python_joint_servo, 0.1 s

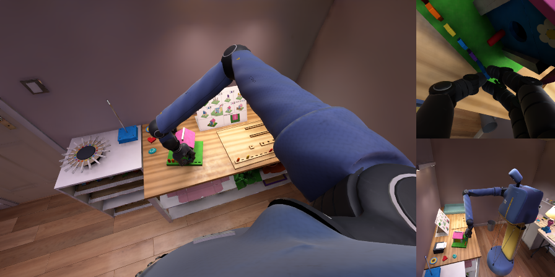R joints 87 15 -125 101 -74 -15 -118, 656 -116 73, 7 -32 -95, 44 -84 32, 0, tips 0 -9 176, 15 10 178, -15 4 177. Torso joints 861. Base. Head -22 50. Camera 129 -34 912, 59 -24 -77, -37 -93 0
arm.servo_j([1.527, 0.254, -2.190, 1.771, -1.288, -0.254, -2.063])
arm.gripper.move(0.000)
arm.move_thumb(0.000, -0.009, 0.176)
arm.move_index(0.015, 0.010, 0.178)
arm.move_middle(-0.015, 0.004, 0.177)
torso.move(0.861)
base.move(0.000, 0.000, 0.000)
head.move(-0.382, 0.872)

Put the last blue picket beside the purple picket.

arm.servo_j([1.550, 0.131, -2.264, 1.686, -1.335, -0.135, -2.032])
arm.move_thumb(0.000, -0.003, 0.174)
arm.move_index(0.015, 0.003, 0.175)
arm.move_middle(-0.015, 0.001, 0.176)
